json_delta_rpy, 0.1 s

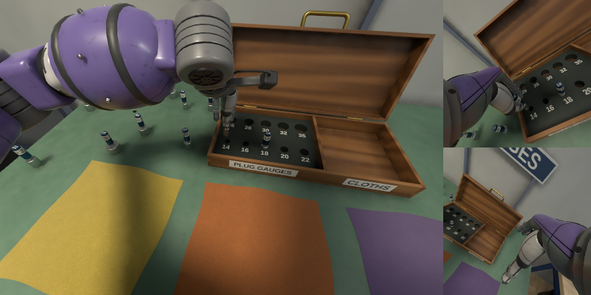R 391 -352 403, 0 0 -100, 100 0 0, 96, tips 15 -12 123, 21 106 124, 4 106 125, -13 107 122. L 516 48 109, 2 -2 -100, -100 0 -2, 7, tips 14 -34 124, 22 -56 126, 4 -55 125, -12 -50 122. Base. Head 9 49. Camera 184 11 385, 65 10 -75, 15 -99 0

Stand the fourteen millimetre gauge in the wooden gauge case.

{"left": {"position": {"x": 0.2, "y": -0.1, "z": -4.0}, "grip": 0.00}}
